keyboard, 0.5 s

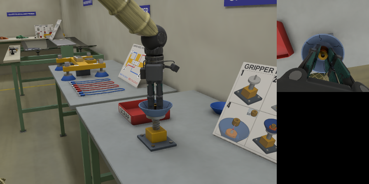R 51 311 954, 1 100 0, -11 0 -99, 25. Camera 458, -1 27 96, 100 3 0

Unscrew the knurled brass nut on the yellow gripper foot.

> q60 x4
